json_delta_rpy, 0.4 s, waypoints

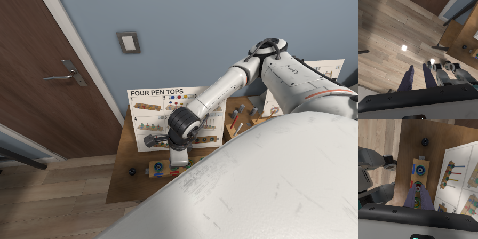R 294 -120 80, 7 13 -99, 88 -47 0, 16. L 340 410 308, 0 0 -100, 11 -99 0, 30. Base. Head -34 51. Camera 133 -43 567, 52 -36 -77, -56 -83 0

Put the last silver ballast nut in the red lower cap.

{"right": {"position": {"x": 0.0, "y": -0.1, "z": -13.4}, "grip": 0.00}, "head": {"pan": 0.1, "tilt": 0.0}}
